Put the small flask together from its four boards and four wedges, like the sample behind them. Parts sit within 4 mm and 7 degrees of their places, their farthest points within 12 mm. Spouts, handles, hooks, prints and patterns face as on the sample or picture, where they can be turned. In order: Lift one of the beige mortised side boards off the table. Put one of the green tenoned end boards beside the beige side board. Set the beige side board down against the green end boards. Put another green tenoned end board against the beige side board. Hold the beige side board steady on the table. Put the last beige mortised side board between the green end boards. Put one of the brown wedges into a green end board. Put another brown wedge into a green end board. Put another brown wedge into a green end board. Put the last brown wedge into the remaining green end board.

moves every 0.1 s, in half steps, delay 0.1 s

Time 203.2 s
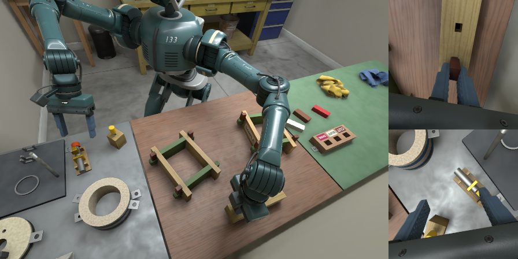C551 R422626341500591459400501501076e389562430 L548643295500600500527500404013e571590366

L499438502500502500500
L498436508500512500500
L496444514500526500500
L494462523500546500500
L491478533500564500500
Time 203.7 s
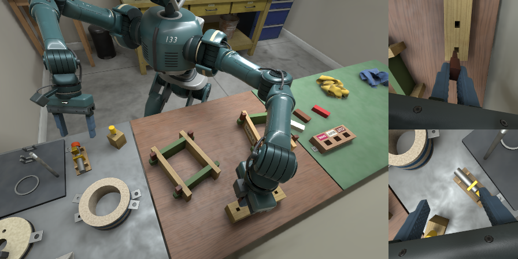C551 R422626341500591459400501501076e389562430 L547629297500600500514500401013e571585367

L490492539500574500500
L489498541500580500500
L487500542500584500500e530500520
L486500544502582501500
L486500544502582501500
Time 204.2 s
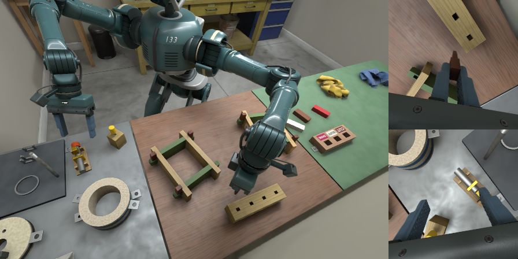C551 R422626341500591459400501501076e389562430 L544627307500600499446499416013e579585372

L489502543500582500500
L489500543500584500500
L489500543501582498500
L487500542502582499500
L487502542502582501500
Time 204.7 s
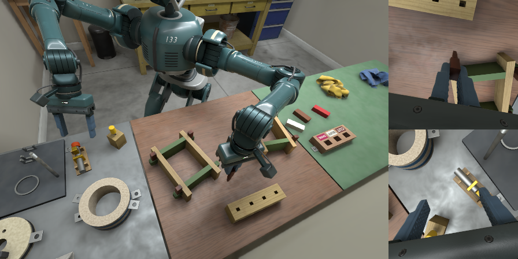C551 R422626341500591459400501501076e389562430 L541627319501600499403500474013e586588377

L487502542502584501500e518504517
L489500543500584500500e515502514
L489500543500582500500e515504514
L489502541502580501500
L491506535502570501500
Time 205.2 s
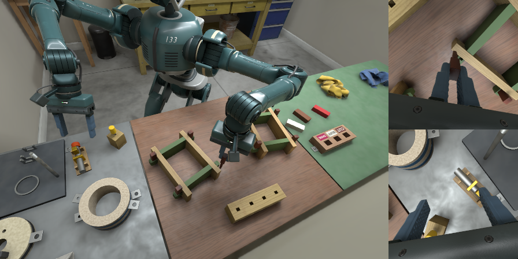C551 R422626341500591459400501501076e389562430 L538628330501600499412501548013e590589381

L490510529500556500500
L493510519500538500500
L497510512502522501500
hold
hold
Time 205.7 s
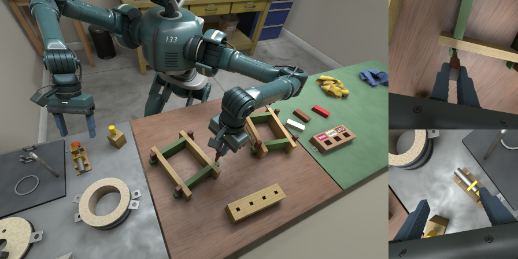C551 R422626341500591459400501501076e389562430 L536630335500600500437500577013e592591383

hold
L500510500
L500518500
L500528500
L500532500
L502532499
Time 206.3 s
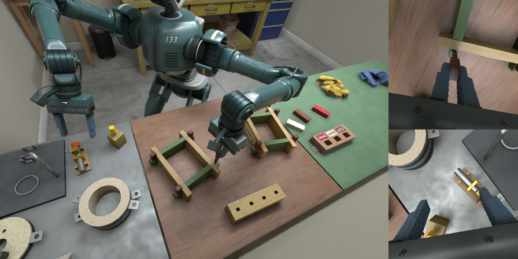C551 R422626341500591459400501501076e389562430 L536632335500600500436500577013e593592383

L502526499
L501526498501500498500
L502532499503500497500
L503534497
L503536497504500499500
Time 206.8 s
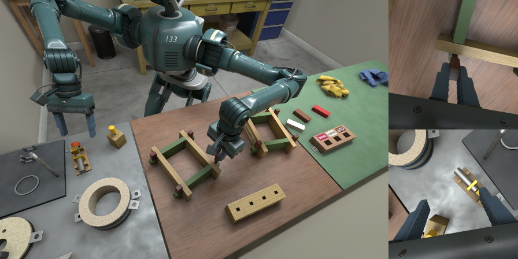C551 R422626341500591459400501501076e389562430 L536638335501600499436501577013e593593383

hold
hold
hold
L504540499
L504548501
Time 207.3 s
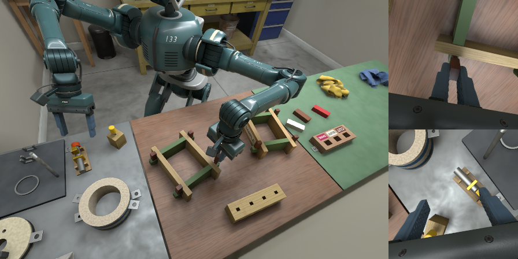C551 R422626341500591459400501501076e389562430 L536639335500600500436500577013e593594383

L504552501
L504552501
L504558499
L504566499
L506572500
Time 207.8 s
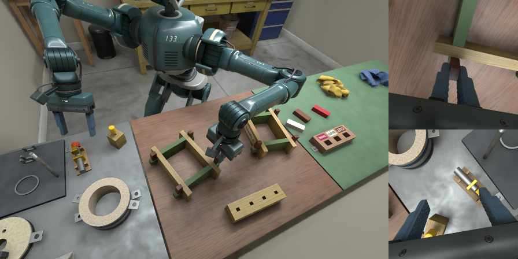C551 R422625341500591458400501501076e389562430 L536641335500600499436501577013e593594384

L502494494500500500500
hold
hold
hold
hold
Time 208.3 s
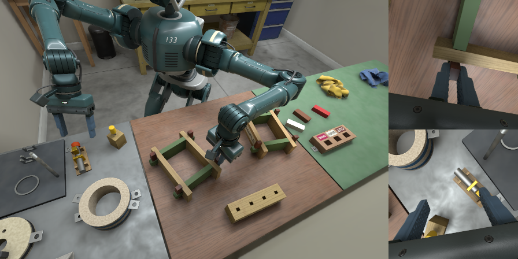C551 R422626341500591459400501502076e389562430 L536642334501600499436501577013e593595383

L499504498
L499514498502500501500
L502522499
L504524499502500499500
L504528501
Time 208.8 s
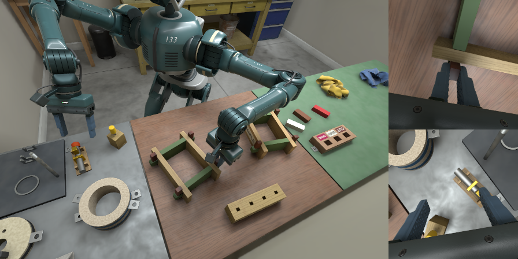C551 R422626341500591459400501501076e389562430 L536645334500600500436500577013e593595383

L504536501
L504542501
L504546499505500495500
L506548500
L506546500
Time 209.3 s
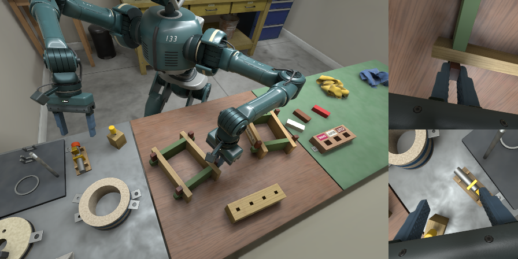C551 R422625341500591458400501501076e389562430 L536645334500600499436501577013e593595383

L504534501505500497500
L502520501503500497500
L501512502502500499500
L501508502
L501506502
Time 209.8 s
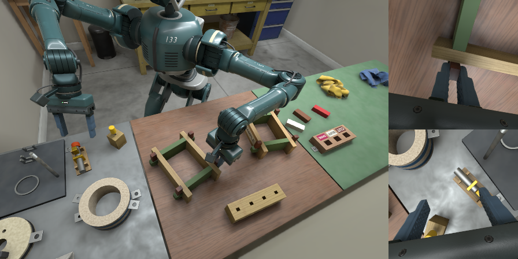C551 R422626341500591459400501502076e389562430 L536645334500600499436500577013e593596383

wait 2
L499504502501500498540
L501504502501500498540
L501502502500500500540
L500498500502500501540
L500488500500500500540
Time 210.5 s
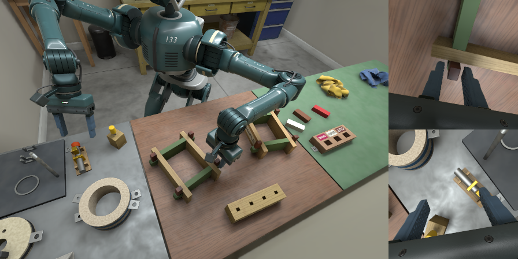C551 R422626341500591459400501501076e389562430 L536646334500600499436501577032e593596384

L500474500500500500540
L500448500500500500540
L498424499
L498408499e491474494
L500408500e486468490
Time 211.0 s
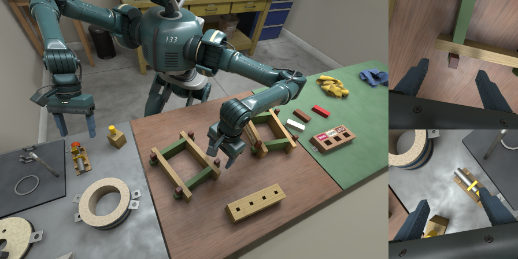C551 R422626341500591459400501501076e389562430 L536638334500600500436500577073e592594383

L501424498
L500450500
L500476500
L500492500
hold
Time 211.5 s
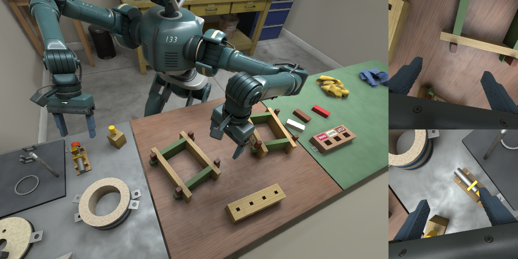C551 R422626341500591459400501501076e389562430 L536618334500600500436500577090e590588381

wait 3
L502502501
hold
L500502500
hold
hold
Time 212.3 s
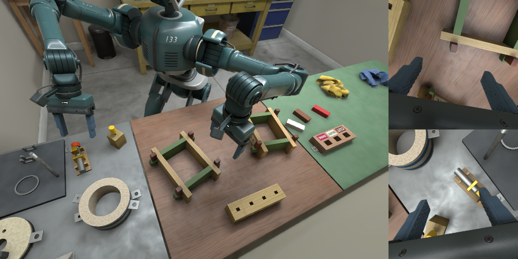C551 R422626341500591459400501501076e389562430 L537619334500600500436500577090e590588381

hold
hold
hold
hold
hold
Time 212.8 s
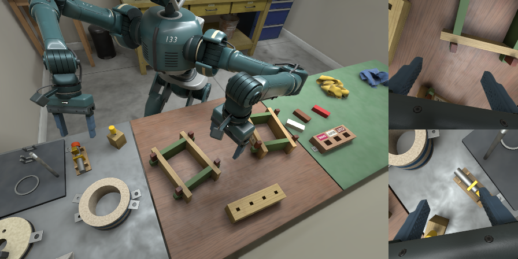C551 R422626341500591459400501501076e389562430 L536619334500600500436500577090e590588381

done
